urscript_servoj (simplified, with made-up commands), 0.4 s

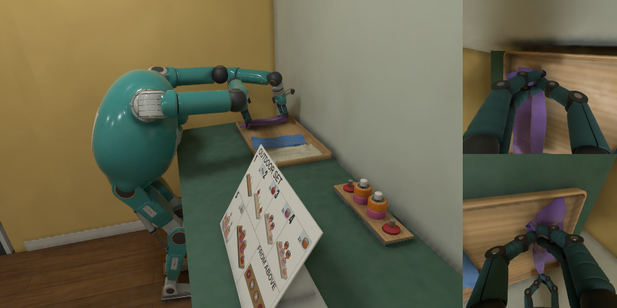R joints 105 18 -74 83 68 -71 -2, 506 176 64, 28 29 -92, -6 96 29, 0, tips 0 -14 144, 12 2 146, -12 1 147. L joints 103 34 -73 51 -117 84 -48, 712 182 66, 29 28 -91, 6 -96 -28, 0, tips 0 4 142, 12 -7 145, -12 -3 144. Torso joints 421. Base. Camera 196 -1453 667, 11 89 -43, 98 -16 -9
right: servoj([1.8354, 0.3200, -1.2949, 1.4427, 1.1783, -1.2349, -0.0308])
right: rq_move(255)
right: set_thumb([0.000, -0.014, 0.144])
right: set_index([0.012, 0.002, 0.146])
right: set_middle([-0.012, 0.001, 0.147])
left: servoj([1.7890, 0.5969, -1.2664, 0.8892, -2.0404, 1.4645, -0.8449])
left: rq_move(255)
left: set_thumb([0.000, 0.004, 0.142])
left: set_index([0.012, -0.007, 0.145])
left: set_middle([-0.012, -0.003, 0.144])
set_torso([0.421])
set_base([0.000, 0.000, 0.0000])

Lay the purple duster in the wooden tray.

right: servoj([1.8360, 0.3268, -1.3041, 1.4492, 1.1803, -1.2283, -0.0281])
right: set_thumb([0.000, -0.004, 0.141])
right: set_index([0.012, -0.006, 0.142])
right: set_middle([-0.012, -0.010, 0.141])
left: servoj([1.7881, 0.5903, -1.2680, 0.8890, -2.0426, 1.4618, -0.8389])
left: set_thumb([0.000, -0.002, 0.140])
left: set_index([0.012, 0.000, 0.142])
left: set_middle([-0.012, 0.002, 0.142])
